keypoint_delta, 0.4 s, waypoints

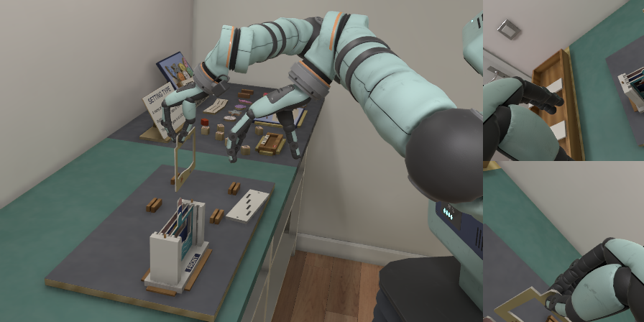R -100 349 918, -1 100 0, -97 -1 24, 0, tips 13 34 104, 17 44 104, 4 45 105. L 54 295 728, 0 100 0, 99 0 15, 81, tips 13 10 103, 18 -89 104, 3 -90 105. Base. Camera 622, 2 39 92, 100 -6 0

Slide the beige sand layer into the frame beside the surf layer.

R518517401496500497496499498t501513495i500491496m500497498 L500500499500500501500500501 B500500500
